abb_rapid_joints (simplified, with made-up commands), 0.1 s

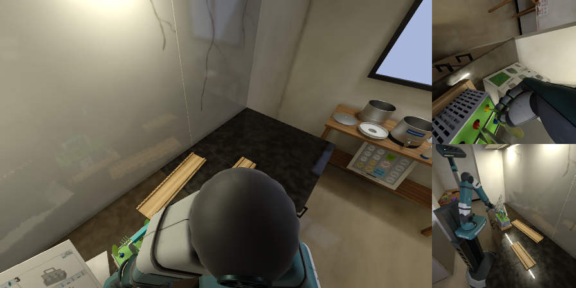R joints -80 17 138 -19 -60, 160 444 161, 57 23 -79, -56 81 -17, 1, tips 15 39 124, 23 54 126, 6 54 125. Torso joints 694. Base. Camera 22 165 820, 72 -7 -69, -10 -100 0
MoveAbsJ [-80.0,17.2,138.4,-18.8,-60.1], v10, fine, tool0;
g_MoveTo 0.5;
Set_thumb [14.6,38.7,124.4];
Set_index [23.3,54.4,125.6];
Set_middle [6.3,54.1,124.9];
Set_torso [694.0];
Set_base [0.0,0.0,0.0];

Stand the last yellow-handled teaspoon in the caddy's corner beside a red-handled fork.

MoveAbsJ [-79.9,17.5,138.5,-19.0,-60.3], v20, fine, tool0;
g_MoveTo 1.6;
Set_thumb [14.6,37.1,124.5];
Set_index [23.3,56.0,125.7];
Set_middle [6.3,55.5,124.9];
Set_base [0.1,0.0,0.0];
